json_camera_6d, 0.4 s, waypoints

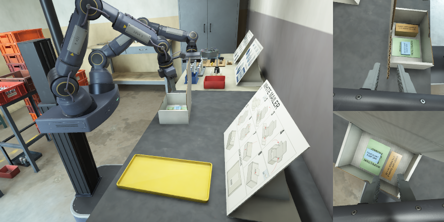R 29 -122 1000, 24 77 60, 34 51 -79, 33. L 149 -233 1181, -5 98 -18, -98 -1 20, 31. Base. Camera 541, -9 -88 -46
{"right": {"position": [0.029, -0.122, 1.000], "rotation": [0.908, -0.394, 0.140, 0.342, 0.508, -0.791], "gripper": 0.033}, "left": {"position": [0.149, -0.233, 1.181], "rotation": [-0.197, -0.183, -0.963, -0.979, -0.009, 0.202], "gripper": 0.031}, "base": [0.000, 0.000, 0.000]}

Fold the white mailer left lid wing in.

{"right": {"position": [0.029, -0.127, 0.896], "rotation": [0.494, -0.767, 0.411, 0.832, 0.278, -0.480], "gripper": 0.032}, "left": {"position": [0.148, -0.226, 1.180], "rotation": [-0.201, -0.178, -0.963, -0.979, -0.002, 0.204], "gripper": 0.000}, "base": [0.000, 0.000, 0.000]}
